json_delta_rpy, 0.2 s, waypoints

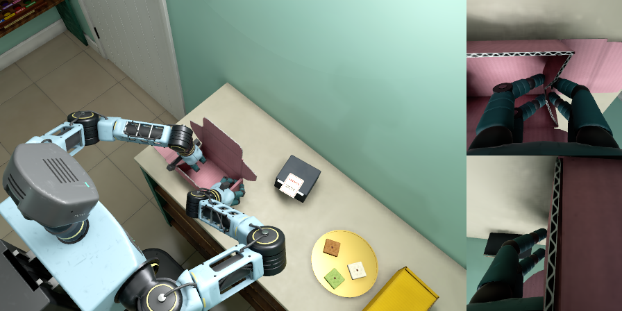R 495 -75 41, 75 -8 -66, 1 99 -11, 6, tips 18 -2 129, 19 20 129, -19 17 130, -19 -5 129. L 470 112 45, 18 2 -98, 4 100 3, 0, tips 17 7 130, 19 -5 125, -19 0 126, -19 14 132. Base. Camera 104 -404 1270, 34 31 -89, 68 -74 1

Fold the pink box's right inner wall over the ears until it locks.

{"right": {"position": {"x": 0.6, "y": 0.3, "z": -0.5}, "rotation": {"roll": -0.1, "pitch": -0.4, "yaw": -0.4}, "grip": 0.00, "thumb": {"thumb_x": 0.0, "thumb_y": 3.6, "thumb_z": -2.2}, "index": {"index_x": 0.0, "index_y": -2.3, "index_z": -0.5}, "middle": {"middle_x": 0.0, "middle_y": -11.1, "middle_z": -4.0}, "ring": {"ring_x": 0.0, "ring_y": 8.7, "ring_z": -4.2}}, "left": {"position": {"x": -1.4, "y": -0.6, "z": -2.8}, "rotation": {"roll": -0.4, "pitch": 0.3, "yaw": -0.2}, "thumb": {"thumb_x": 1.9, "thumb_y": -21.1, "thumb_z": -12.6}, "index": {"index_x": 0.0, "index_y": 18.2, "index_z": -9.9}, "middle": {"middle_x": 0.0, "middle_y": 22.0, "middle_z": -14.7}, "ring": {"ring_x": 0.0, "ring_y": -37.7, "ring_z": -24.5}}, "base": {"forward": 0.1, "left": 0.1, "turn_left": 0.0}}
